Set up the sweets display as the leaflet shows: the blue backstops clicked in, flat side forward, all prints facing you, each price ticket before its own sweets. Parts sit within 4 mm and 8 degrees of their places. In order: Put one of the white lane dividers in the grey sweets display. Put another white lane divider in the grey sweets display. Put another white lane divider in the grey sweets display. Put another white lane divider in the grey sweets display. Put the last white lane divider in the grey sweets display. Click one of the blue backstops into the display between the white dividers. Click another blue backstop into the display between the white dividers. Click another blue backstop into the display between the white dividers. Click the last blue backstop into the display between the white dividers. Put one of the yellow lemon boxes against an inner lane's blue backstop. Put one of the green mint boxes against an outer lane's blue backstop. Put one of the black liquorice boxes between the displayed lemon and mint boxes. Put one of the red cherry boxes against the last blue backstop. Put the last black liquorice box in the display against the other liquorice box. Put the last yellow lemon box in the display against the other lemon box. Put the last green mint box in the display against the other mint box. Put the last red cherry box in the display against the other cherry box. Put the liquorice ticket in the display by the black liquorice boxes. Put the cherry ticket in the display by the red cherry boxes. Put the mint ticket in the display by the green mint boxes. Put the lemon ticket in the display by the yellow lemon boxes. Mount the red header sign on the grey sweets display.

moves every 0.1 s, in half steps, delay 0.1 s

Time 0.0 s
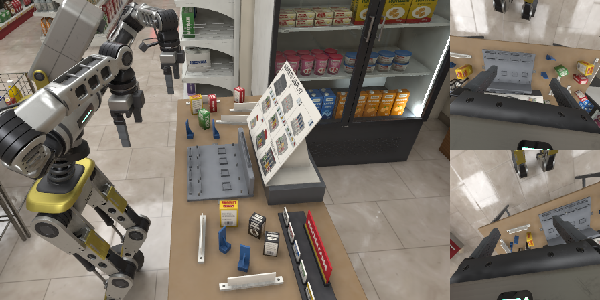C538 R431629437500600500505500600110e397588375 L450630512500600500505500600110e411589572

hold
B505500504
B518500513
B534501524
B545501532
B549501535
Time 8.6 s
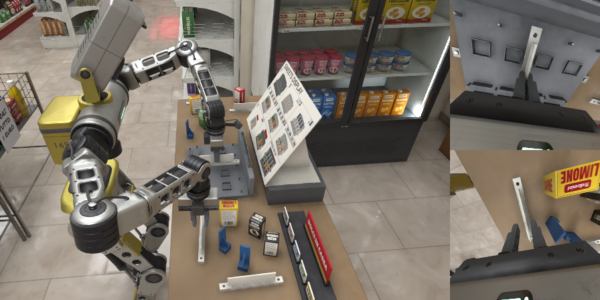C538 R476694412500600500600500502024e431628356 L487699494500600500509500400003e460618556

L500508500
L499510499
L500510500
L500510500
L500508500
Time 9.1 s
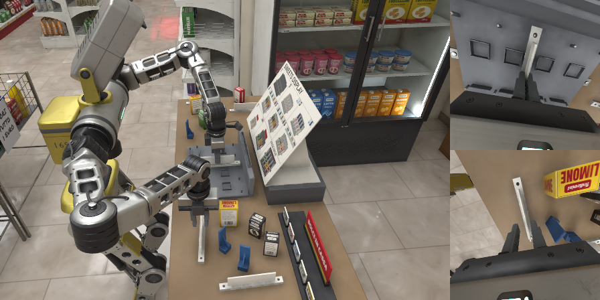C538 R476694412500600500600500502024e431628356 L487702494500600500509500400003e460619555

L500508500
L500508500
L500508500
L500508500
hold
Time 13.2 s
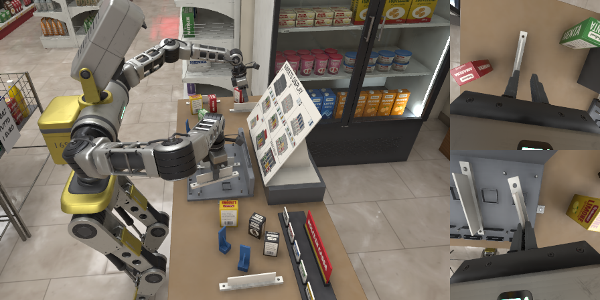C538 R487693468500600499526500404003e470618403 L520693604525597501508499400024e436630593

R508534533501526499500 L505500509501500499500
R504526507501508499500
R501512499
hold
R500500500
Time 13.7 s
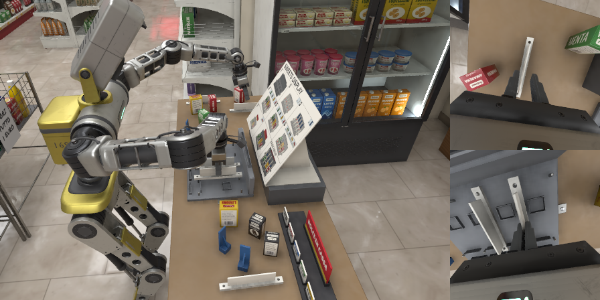C538 R488699474500600500509500400003e472621408 L521694606526597502508500400024e437630592

hold
R500500500
R501502501500502500500
R504504502
R503506500
R500510500
R499510501
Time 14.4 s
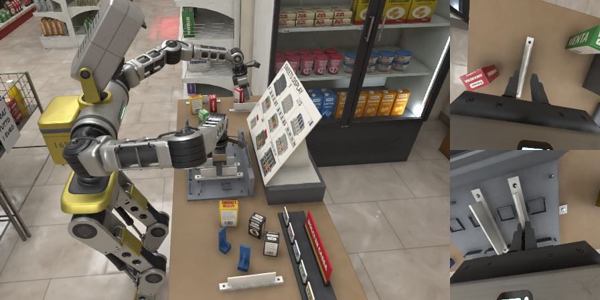C538 R489700475500600500508500400003e472622409 L521693606526597502508500400024e437630592

R500510500
R500510500
R500510500
R500510500
R500510500
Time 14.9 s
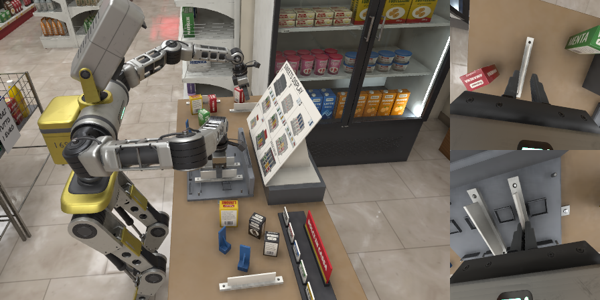C538 R489703475500600500509500400003e472623409 L521693606526597502508500400024e437630592

R500508500
R500508500
hold
hold
R500500500
hold
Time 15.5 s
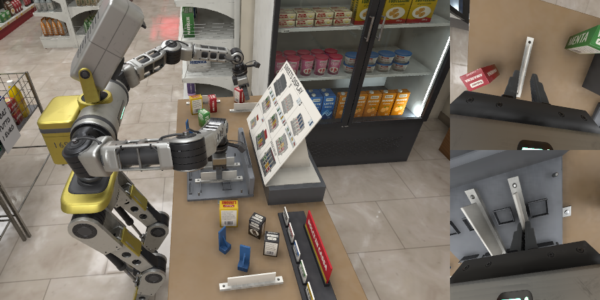C538 R489704475500600500509500400003e473624409 L521694606526597502508500400024e437630592

hold
hold
R500500500500500500513
hold
hold
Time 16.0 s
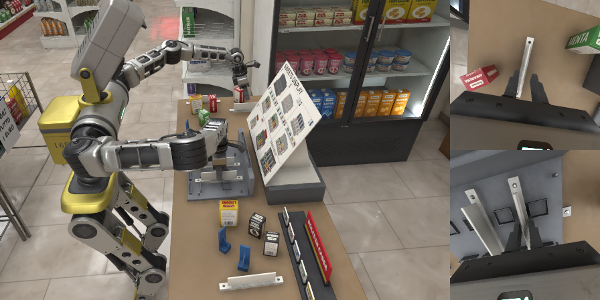C538 R489704475500600500509500400016e473624409 L521693606526597502508500400024e437630592

R500492500 L501508501
R500480500 L501522501
R499462493 L503542500
R500442482500500500508 L503558500
R501438453 L501554501
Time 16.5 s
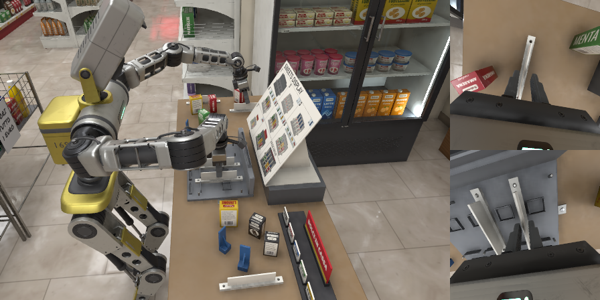C538 R489694472501600500509500400024e471620406 L522704607525597502508500400024e438634591

R500448419 L500538500500500500476
R498462394 L500518497
R500476384499498501500
R503484381499498501500e442502406 L500504500
R505488380e435506410
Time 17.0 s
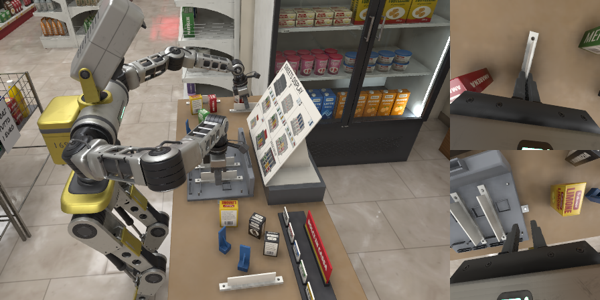C538 R489686445500600500509500400024e458617381 L522707606525597502508500400003e439637591

R510488380e433512420
R517490382499498501500
R524488384 L499494501
R530488384 L499476501
R538488384 L500444500
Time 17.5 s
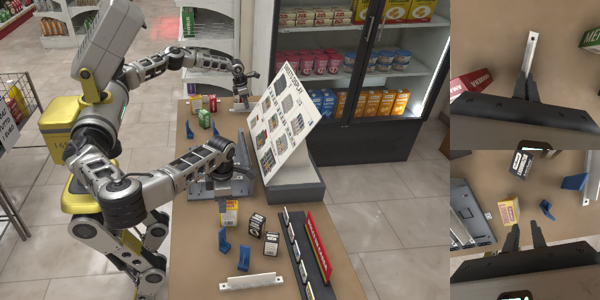C538 R494683412500600501510501401024e441622363 L522705607526597502508500400003e439636591

R544490388499498499500 L500416497
R549492391e486504491 L487414480
R554494392e500498500 L467426454
R550504401 L448444428500500500500
R544520412 L437462406
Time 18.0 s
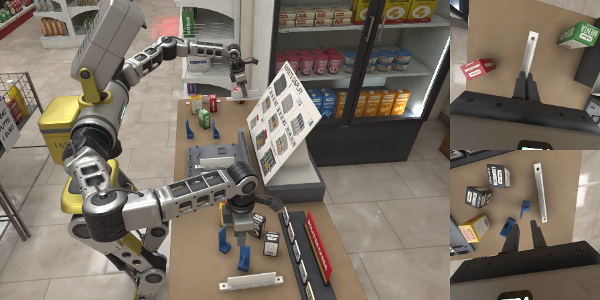C538 R506681382500600501511501401024e438625360 L515684597526596502508500400003e429625597

R533538438497498500500 L432474395e448476523
R520554468 L433480390
R509552489 L438482386
R504538499 L445482382
R503522500 L451482380
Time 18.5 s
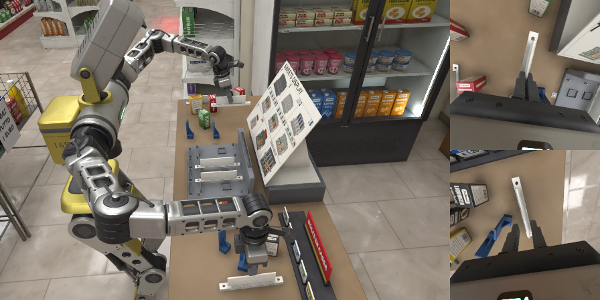C538 R511694373500600500512500401024e441628361 L497678564526596502508500400003e420620600

L460482378e530468476
L468480375499498501500e544458463
L473480371e555458453
L475482371e561460442
L478486374e562462431
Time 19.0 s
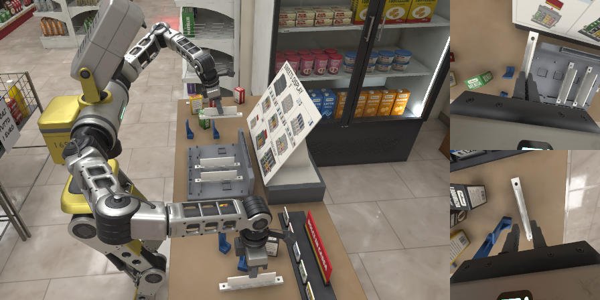C538 R511694373500600499512499401024e441628361 L489673532526597503509500400003e433610589

L482500384e559470428
L484516401
L488544433
L496576469
L500592492
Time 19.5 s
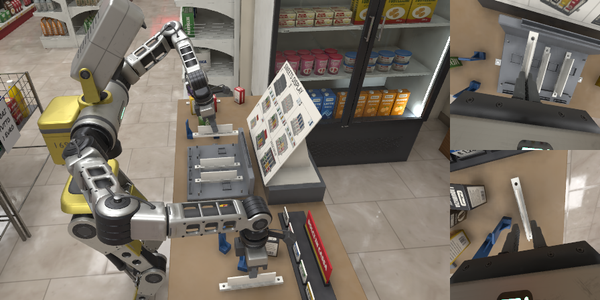C538 R511694373500600499512499401024e441628361 L485684510525597502509500400003e447608574

L499592499
L497572500e519530491
L500546500e512516492
L501524501
hold
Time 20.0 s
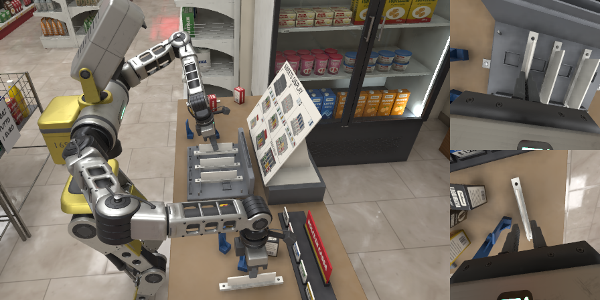C538 R511694373500600499512499401024e441628361 L485699510525597502509500400003e451616572

L500500500
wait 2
L501500499
L503502497
L503504497500498500500
L501506499
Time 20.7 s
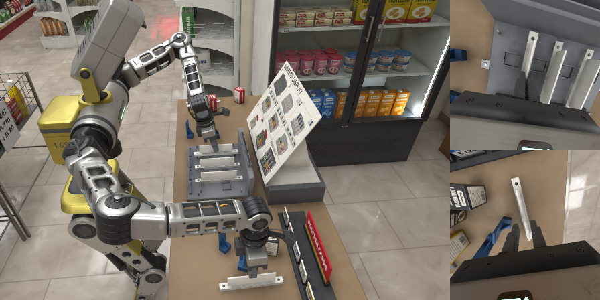C538 R511694373500600499512499401024e441628361 L486699510526597502509500400003e452616571

L500510500
L500512500
L500516500
L500500500500500500500
hold
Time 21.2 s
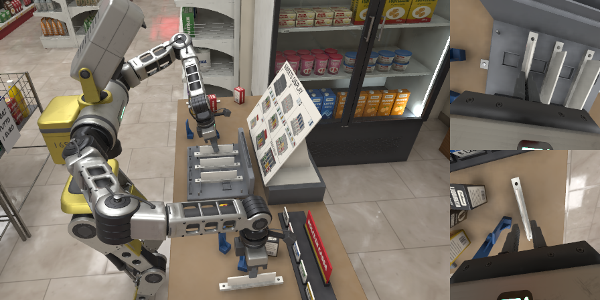C538 R511694373500600499512499401024e441628361 L486700510525597502510500400003e452617571

L500500500500500497500
hold
L500500500
hold
hold
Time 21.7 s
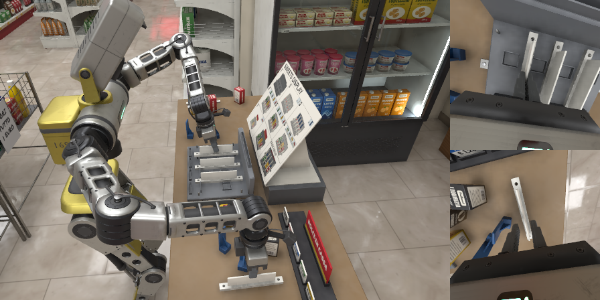C538 R511694373500600499512499401024e441628361 L486700510525597502510500400003e452616571

L500498500
L500494500
hold
hold
hold
L500500500500500497500
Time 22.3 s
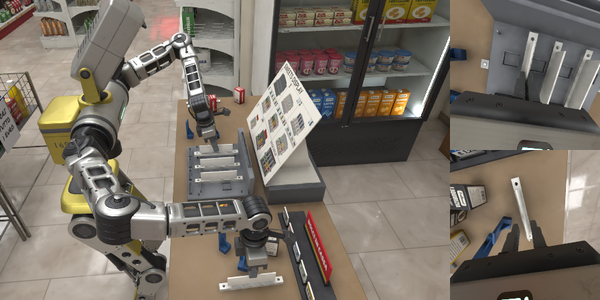C538 R511694373500600499512499401024e441628361 L486699510526597502510500400003e452616571

L501502501
L500504503500500497500
L499506501
L500508500
L501510499
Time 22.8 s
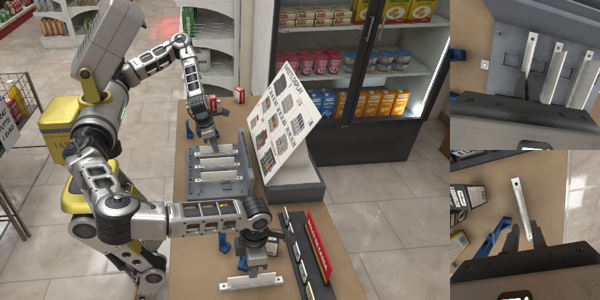C538 R511694373500600499512499401024e441628361 L486700510527596502509500400003e452617571

L500510500
L500510500
L500510500
L501508499
L501508499
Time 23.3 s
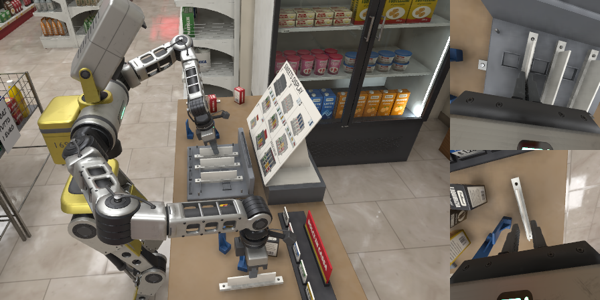C538 R511694373500600499512499401024e441628361 L486703510527596502509500400003e453618571

L500510500
L500508500
hold
hold
L500500500
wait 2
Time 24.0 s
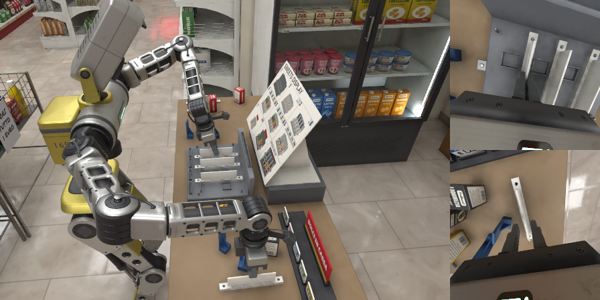C538 R511694373500600499512499401024e441629361 L486703510527596502509500400003e453619571

hold
hold
hold
L500500500500500500513
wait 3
R501508501 L501492501
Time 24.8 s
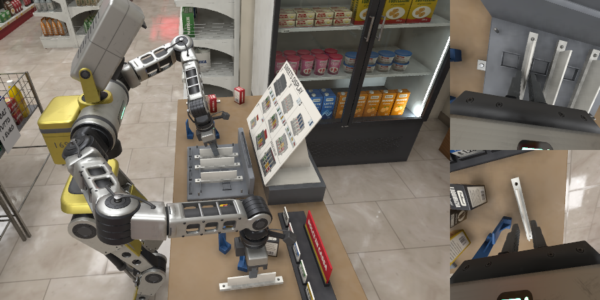C538 R511694373500600499512499401024e441628361 L486703510527596502509500400016e453619571

R503520503 L500476500
R503538503 L501456507
R503556503 L503440519
R501556501 L505440547500500503508
R500540500 L507454582500500506500
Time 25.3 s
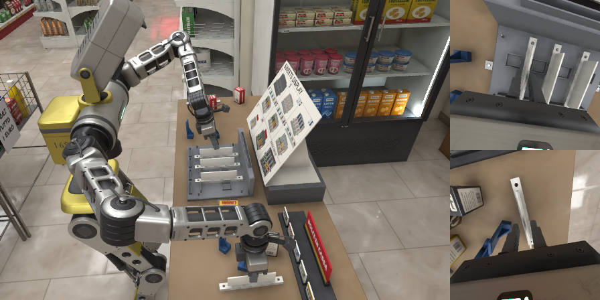C538 R512704374500600500512500401024e443632362 L486693513527596502509500400016e447613577

R500520500500500500476 L507472609500500508500e431502576
L509488621500498508500e428510570
R500502500 L508494622500498508500
L504496623500500508500
L499498625500500508500
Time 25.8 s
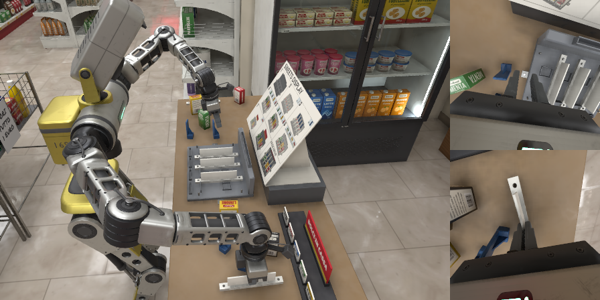C538 R512708374500600500512500401003e444633363 L488687548519598501510499401024e427618596

L494500624500498508500
R500492500 L487498623500498508500e439522531
R500478500 L480496621501500510500e442520525
R500450500 L473496619501500507500e445530523
R500418500 L466498620501500507500e444538521
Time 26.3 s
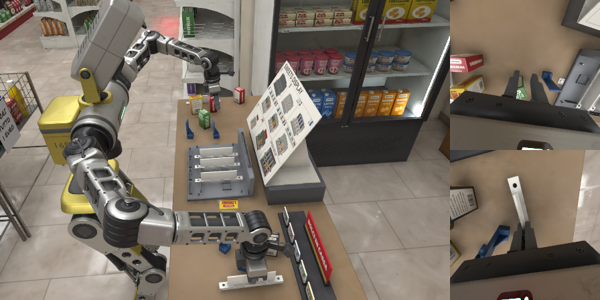C538 R512702374500600500512500401003e443631362 L484686581511599500511499401024e410626605

R498404504 L457498620500500508500e451530514
R497410508 L453498615501498510500
R486428526 L452500614502498509500
R469450558 L452506614501500507500
R455470584500502500500 L457518601501500507500
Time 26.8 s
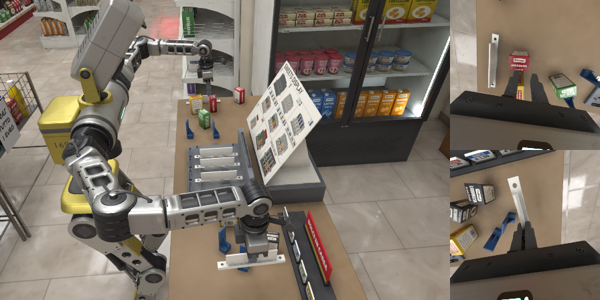C538 R510682378500600500512500401003e439625361 L472686611504600500512500401024e397633608

R447488599e488488495 L465530580501500507500
R444500605e500486503 L476534554
R445506609 L489530526
R450508612 L495522510
R456510615501502501500
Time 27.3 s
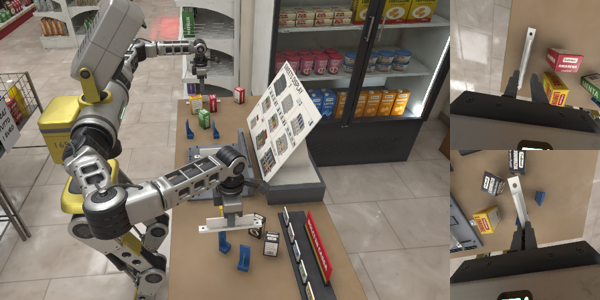C538 R495680406501600499511499401003e440622362 L465693626500600500511500401024e395635608

R467510619e550476544
R476510619e559472557
R488510621e566476570
R498512623503502500500e569482583
R506522614
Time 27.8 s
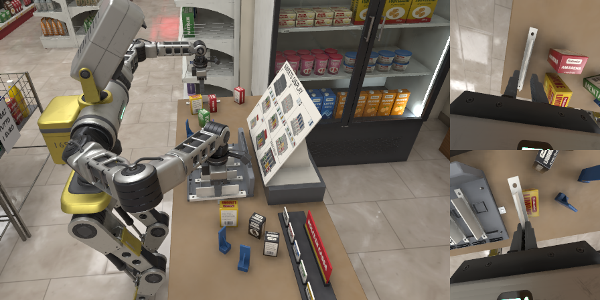C538 R489683442500600499510499400003e457616379 L465694627501600500512500401024e395635608

R506536597
R505552568
R504564537
R502562511
R501544501
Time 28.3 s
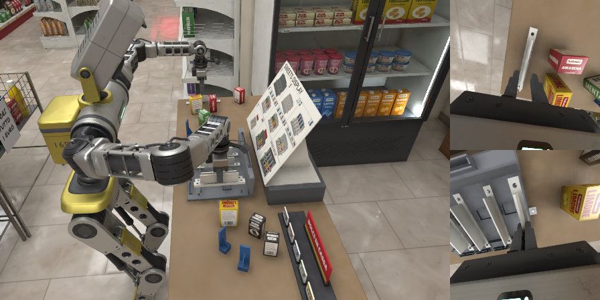C538 R490695458500600500509500400003e467621393 L465694627501600500512500401024e395635608

R500524500
hold
hold
hold
hold
R501502501500502500500
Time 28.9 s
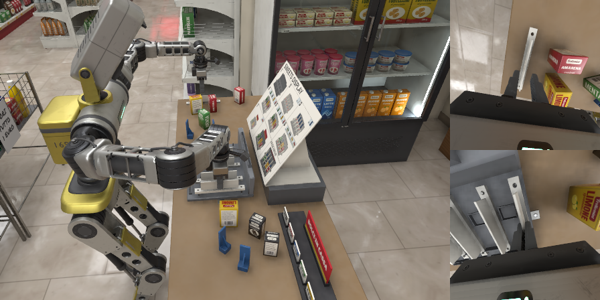C538 R490700458500600500509500400003e467623393 L465694627501600500512500401024e395635608

R503504503
R501508501
R500510500
R500512500
R500512500
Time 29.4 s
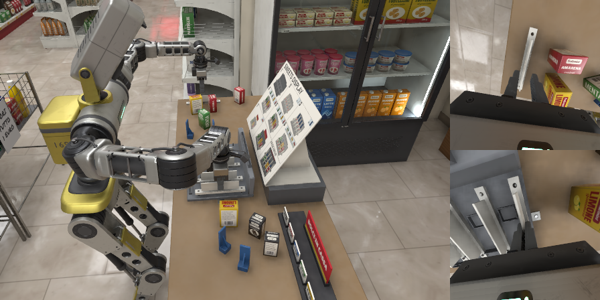C538 R490702458500600500509500400003e468624394 L465694627501600500512500401024e395635608

R501510501
R501510501
R500510500
R500508500
hold
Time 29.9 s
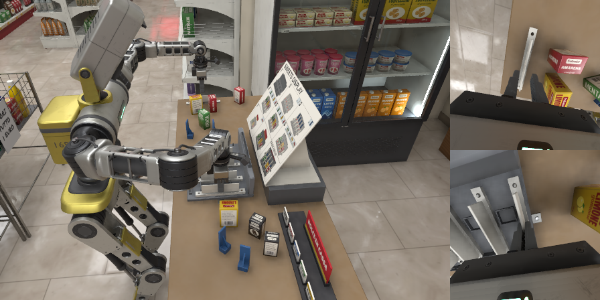C538 R490704458500600500509500400003e468625394 L465694627501600500512500401024e395635608

hold
R500500500
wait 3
R500500500500500500513
hold
hold
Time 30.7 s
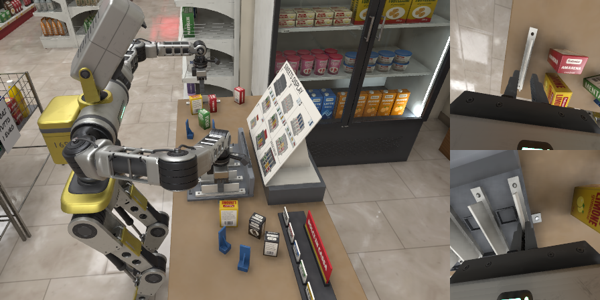C538 R490704458500600500509500400016e468625394 L465694627501600500512500401024e395635608

hold
R500494500 L503506500
R500480500 L503518500
R500458500 L503534500
R500430497500502500500 L503552500
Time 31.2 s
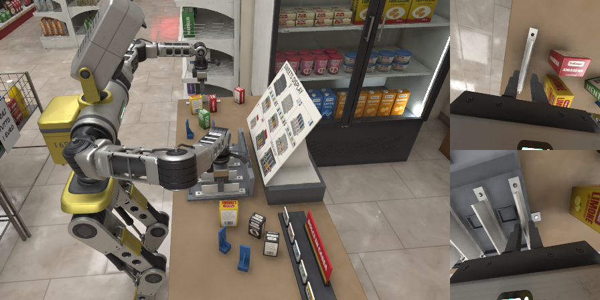C538 R490697458500600500508500400016e467623393 L466700627500600500512500401024e396635608

R500418482500508500534 L500558500
R501432448500524500500 L500542500
R503456411499538501500 L500522500500500500476
R505478383499548501500e439496415 L500510500
R504492370500554500500e429506413
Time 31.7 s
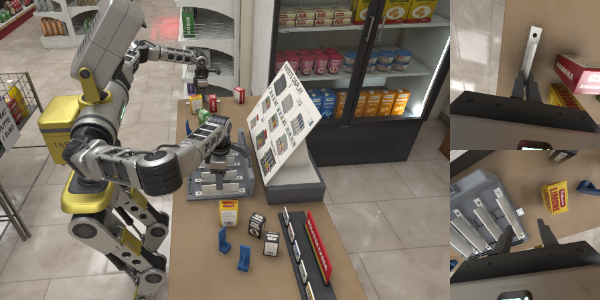C538 R491684440500600500482500402050e456617378 L466708627500600500512500401003e398635608

R504500367500556500500 L500502500
R505504374499554501500
R504504391497548500500
R504504412497538500500 L500496500
R503502441500524500500 L500480500
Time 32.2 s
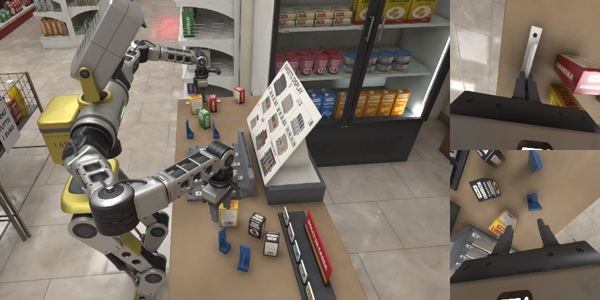C538 R491684408500600500439500421050e438623360 L466707627500600500512500401003e398635608

R502502466500514500500 L500454500
R501500486 L500420500
L500402497
R500500500 L502408490
L506424471
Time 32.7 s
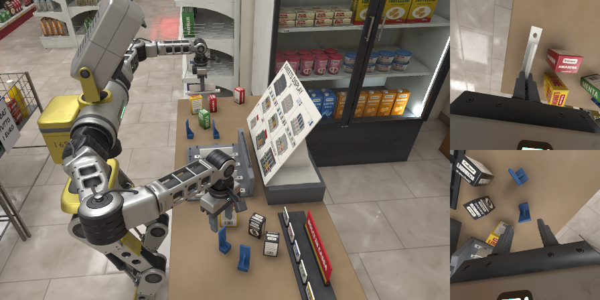C538 R492685404500600500434500425050e436625359 L466687626501600500512500401003e395634608

L513442434
L519462402
L520480385
L522492378499502501500
L523498377e534476493
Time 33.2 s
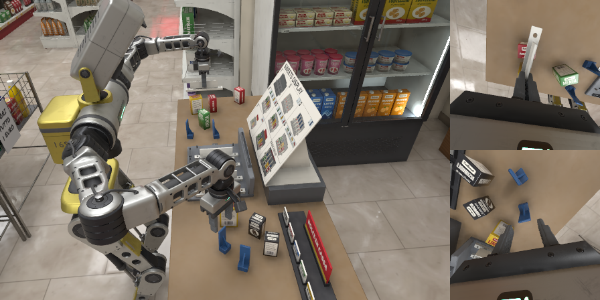C538 R492685404500600500434500424050e436625359 L471677600500600501511501401003e399631608

L523500377
L523498377
L523500374
L523500374
L522500375499502499500e574464466
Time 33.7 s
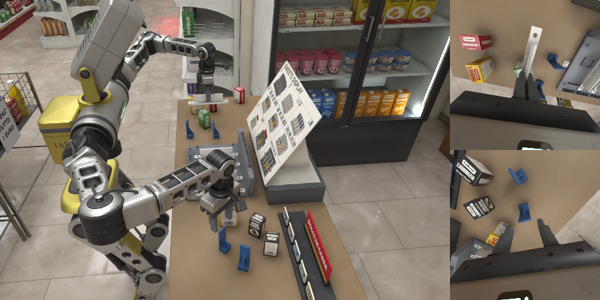C538 R492685404500600500434500424050e436625359 L477677566500600501511501401003e416623603

L523500377e579462456
L523504379e582468448
L522514381e581476440
L519528396499502501500
L515546427
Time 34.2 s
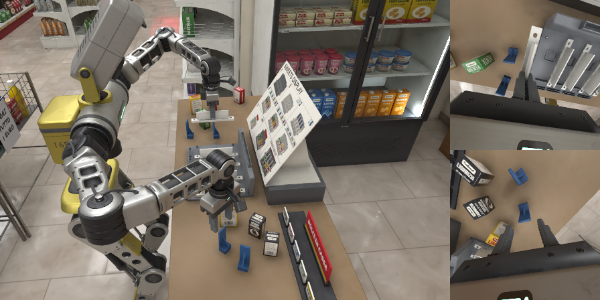C538 R492685404500600500434500424050e436625359 L483681531499600501509501400003e437616588

L509562457
L505576482
L503574497499500499500
L501552501
L499528501
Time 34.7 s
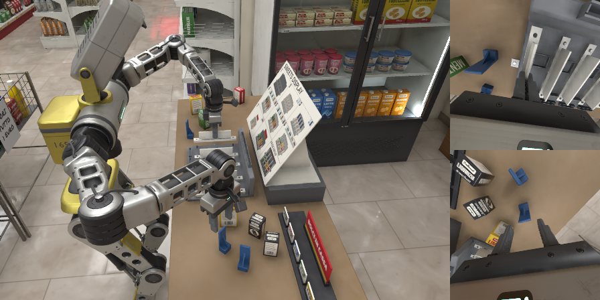C538 R492685404500600500434500424050e436625359 L484698528500600500509500400003e444623584

L499512501
L500502500
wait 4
L500500500
L501502499500498500500
L501506499
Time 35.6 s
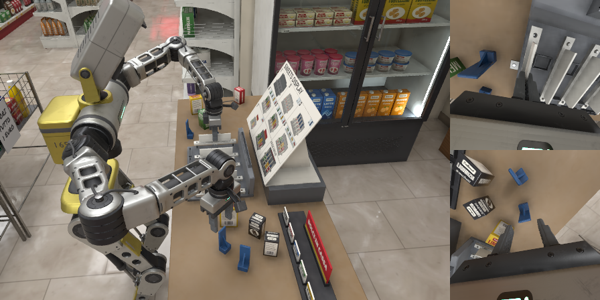C538 R492685404500600500434500424050e436625359 L484699528500600500509500400003e444624584

L500508500
L500510500
L500512500
L499514501
L499518501
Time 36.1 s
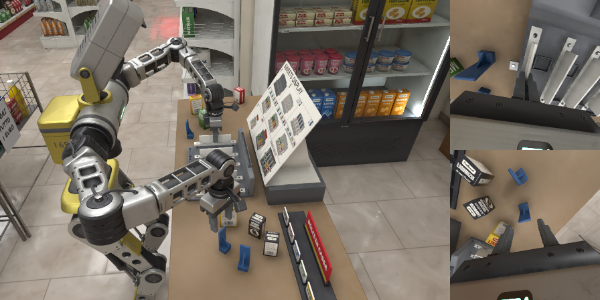C538 R491685404500600500434500424050e436625359 L484700527499600500510500400003e445624584

L500500500
hold
hold
hold
hold
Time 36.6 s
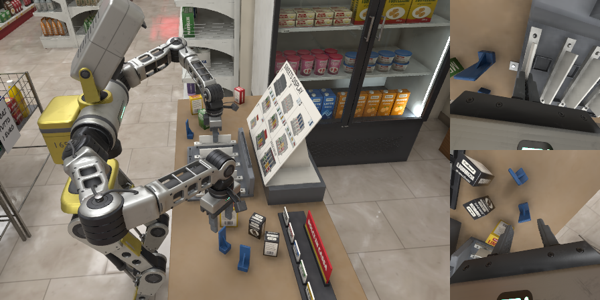C538 R492685404500600500434500424050e436625359 L484701527500600500510500400003e445624584

hold
L497494500
L497490500
hold
hold
hold
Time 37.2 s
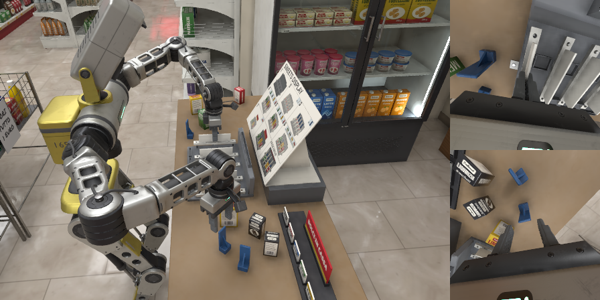C538 R492685404500600500434500424050e436625359 L484699527500600500510500400003e444624584

L503500500500500497500
L503500500499500493500
hold
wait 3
L499502501
L499506501
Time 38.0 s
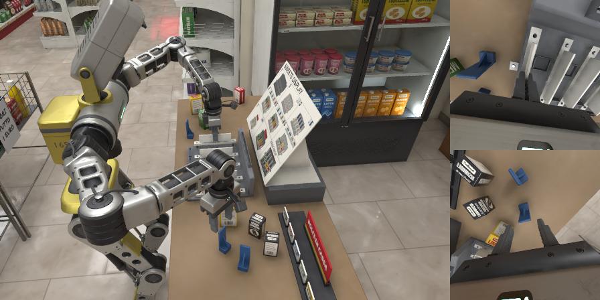C538 R492685404500600500434500424050e436625359 L484699528503600499510499400003e444624585

L500508500
L500508500
L500510500
L499510499
L500510500
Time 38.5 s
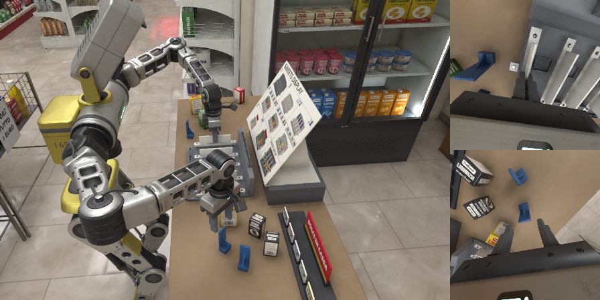C538 R492685404500600500434500424050e436625359 L484702528503600500510499400003e444625585

L500508500
L500508500
L500510500
L500510500
L500508500
